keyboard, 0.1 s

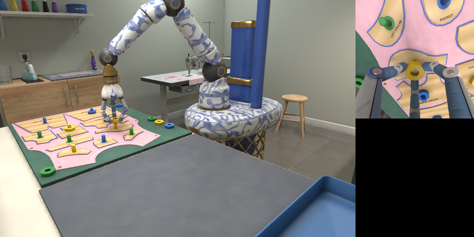R -277 319 987, -1 100 1, -98 -1 21, 35, tips 0 -26 146, 22 13 146, -22 13 146. Base. Camera 386, -1 32 95, 100 3 0

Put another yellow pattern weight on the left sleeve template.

> f4 x15 index 1 -2 0
